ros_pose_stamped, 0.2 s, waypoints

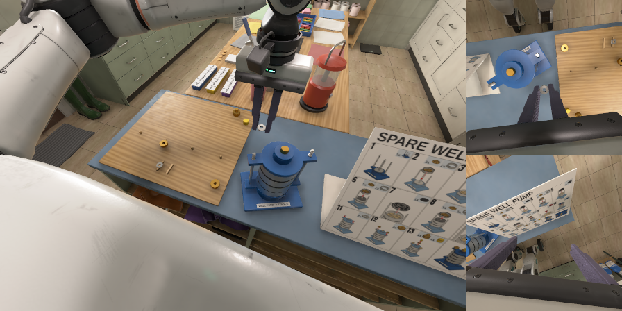R 361 -399 1202, 0 0 -100, -48 -88 0, 128. L 459 87 1040, 0 0 -100, -7 100 0, 21. Base. Head 23 54. Camera 137 28 1358, 54 23 -81, 39 -92 0
right_pose: {position: {x: 0.3609, y: -0.3992, z: 1.2016}, orientation: {x: 0.969, y: -0.246, z: -0.001, w: 0.001}}
right_gripper: {position: 0.1280}
left_pose: {position: {x: 0.4595, y: 0.0868, z: 1.0400}, orientation: {x: 0.033, y: -0.999, z: -0.002, w: 0.002}}
left_gripper: {position: 0.0209}
base: {forward: 0.0000, left: 0.0000, turn_left: 0.000}
head: {pan: 0.398, tilt: 0.950}

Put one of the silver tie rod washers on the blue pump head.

right_pose: {position: {x: 0.3609, y: -0.3994, z: 1.2012}, orientation: {x: 0.969, y: -0.247, z: -0.001, w: 0.000}}
left_pose: {position: {x: 0.4528, y: 0.0364, z: 1.0504}, orientation: {x: 0.032, y: -0.999, z: 0.000, w: 0.000}}
left_gripper: {position: 0.0124}
base: {forward: 0.0000, left: 0.0001, turn_left: 0.000}
head: {pan: 0.397, tilt: 0.948}
